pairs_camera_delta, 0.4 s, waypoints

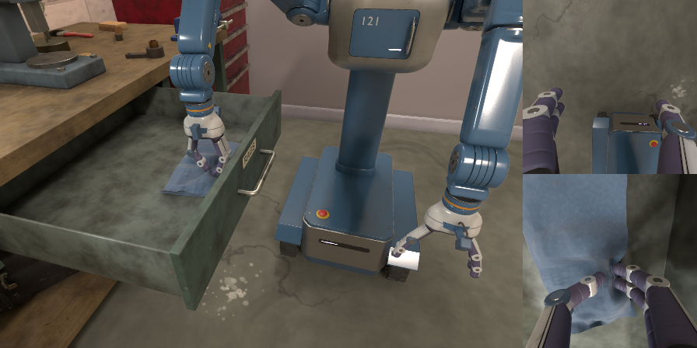R -122 -17 774, 8 81 58, 96 10 -27, 10, tips 0 -15 145, 12 12 147, -12 13 147. L 367 181 661, 1 83 55, -95 -16 25, 126, tips 0 75 145, 12 -74 147, -12 -74 147. Camera 1085, -3 -81 -59

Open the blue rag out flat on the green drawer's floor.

R: position x=-4 y=+1 z=+2 rotation rx=+0.1 ry=+0.1 rz=-0.1 grip=+55 thumb thumb_x=+0 thumb_y=-32 thumb_z=+0 index index_x=+0 index_y=+24 index_z=-1 middle middle_x=+0 middle_y=+23 middle_z=-1 | L: position x=+0 y=+1 z=+0 rotation rx=+0.8 ry=+0.1 rz=-0.5
